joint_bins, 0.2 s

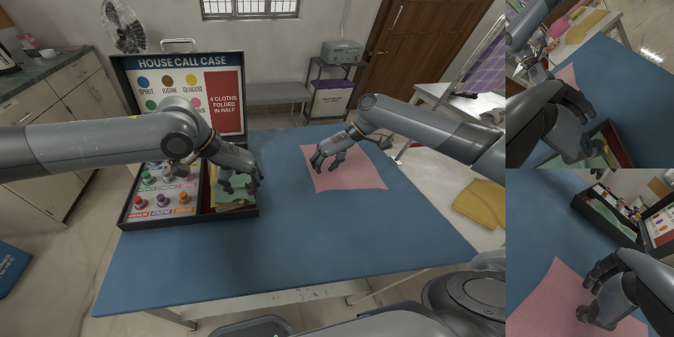R joints 42 85 -44 94 125 -71 -71, 526 -354 31, -1 0 -100, 13 99 0, 27, tips 17 25 123, 25 69 125, 6 69 125, -13 40 67. L joints 86 60 -73 126 105 -50 -12, 422 -45 125, -2 1 -100, 5 100 1, 34, tips 17 -22 123, 26 -71 125, 6 -72 125, -13 -40 67. Torso joints 543. Base. Head -11 46. Camera 129 -16 499, 68 -14 -72, -20 -98 0

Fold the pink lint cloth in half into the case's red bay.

137 113 127 102 121 115 122 72 128 128 128 128 128 128 128 128 128 128 128 128 128 128 128 128 128 128 128 90 128 128 128 128 128 128 128 128 128 128 128 128 128 128 128 128 128 128
